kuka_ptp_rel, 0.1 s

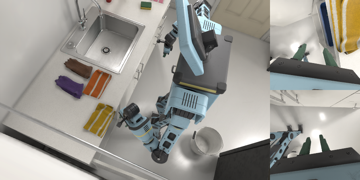R joints 15 84 -66 122 43 -48 45, 171 -413 773, 2 0 -100, 17 -99 0, 30. L joints 5 36 -6 137 33 -115 85, 294 320 925, 17 6 -98, 81 -58 10, 58. Torso joints 519. Base. Camera 199 672 2173, 7 -43 -90, -95 -31 7

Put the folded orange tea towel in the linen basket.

R: PTP_REL {A1 -0.01, A2 0.02, A3 -0.01, A4 0.05, A5 -0.06, A6 -0.01, A7 0.07}
L: PTP_REL {A1 4.24, A2 3.76, A3 -3.04, A4 0.70, A5 5.19, A6 0.14, A7 1.71}
L: GRIP(61.2)
